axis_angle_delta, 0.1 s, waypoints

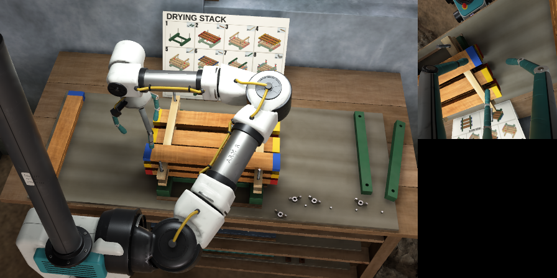R 487 -32 170, 0 -2 -100, 84 55 -1, 103, tips 0 -59 200, 49 29 200, -50 29 200. Base. Camera -348 -327 1302, 59 7 -81, 10 -99 -1

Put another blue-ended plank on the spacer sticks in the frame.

position: 0.7 4.3 -0.1; rotation: 0.07 0.02 1.00 7.0; gripper: 10.2; thumb: 0.0 0.1 0.0; index: 0.0 0.0 0.0; middle: 0.0 0.0 0.0
base: 0.0 0.0 0.0
